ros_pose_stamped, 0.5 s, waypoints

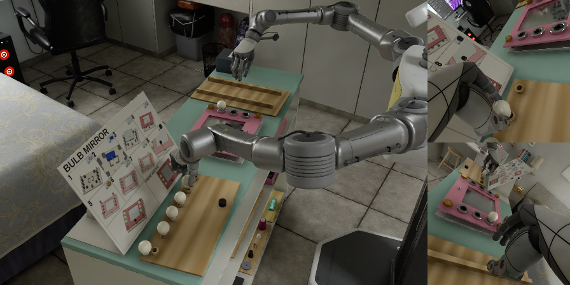R 696 -250 947, 6 16 -98, 30 94 17, 36, tips 14 25 134, 26 77 136, 6 76 135, -11 44 71. L 678 354 884, 0 0 -100, -77 64 0, 16, tips 15 -28 134, 16 -72 135, 7 -47 75, -11 -44 66. Base. Camera 243 1255 1740, 29 -76 -59, -93 -36 -1
right_pose: {position: {x: 0.6960, y: -0.2500, z: 0.9470}, orientation: {x: 0.152, y: 0.984, z: 0.085, w: 0.017}}
right_gripper: {position: 0.0360}
right_thumb: {thumb_x: 0.0143, thumb_y: 0.0246, thumb_z: 0.1336}
right_index: {index_x: 0.0256, index_y: 0.0771, index_z: 0.1359}
right_middle: {middle_x: 0.0065, middle_y: 0.0765, middle_z: 0.1349}
right_ring: {ring_x: -0.0109, ring_y: 0.0438, ring_z: 0.0710}
left_pose: {position: {x: 0.6776, y: 0.3536, z: 0.8835}, orientation: {x: 0.423, y: -0.906, z: 0.001, w: 0.000}}
left_gripper: {position: 0.0156}
left_thumb: {thumb_x: 0.0148, thumb_y: -0.0275, thumb_z: 0.1341}
left_index: {index_x: 0.0160, index_y: -0.0715, index_z: 0.1352}
left_middle: {middle_x: 0.0069, middle_y: -0.0472, middle_z: 0.0748}
left_ring: {ring_x: -0.0107, ring_y: -0.0436, ring_z: 0.0663}
base: {forward: 0.0000, left: 0.0000, turn_left: 0.000}

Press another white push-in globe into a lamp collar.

right_pose: {position: {x: 0.6957, y: -0.2505, z: 0.9471}, orientation: {x: 0.152, y: 0.984, z: 0.085, w: 0.017}}
right_gripper: {position: 0.0366}
right_thumb: {thumb_x: 0.0144, thumb_y: 0.0239, thumb_z: 0.1339}
right_middle: {middle_x: 0.0065, middle_y: 0.0773, middle_z: 0.1356}
right_ring: {ring_x: -0.0107, ring_y: 0.0436, ring_z: 0.0708}
left_pose: {position: {x: 0.6766, y: 0.2549, z: 0.9256}, orientation: {x: 0.405, y: -0.914, z: 0.001, w: 0.001}}
left_gripper: {position: 0.0007}
left_thumb: {thumb_x: 0.0168, thumb_y: -0.0545, thumb_z: 0.1256}
left_index: {index_x: 0.0200, index_y: -0.0469, index_z: 0.1266}
left_middle: {middle_x: 0.0070, middle_y: -0.0473, middle_z: 0.0690}
left_ring: {ring_x: -0.0107, ring_y: -0.0447, ring_z: 0.0615}
base: {forward: -0.0001, left: 0.0000, turn_left: 0.000}
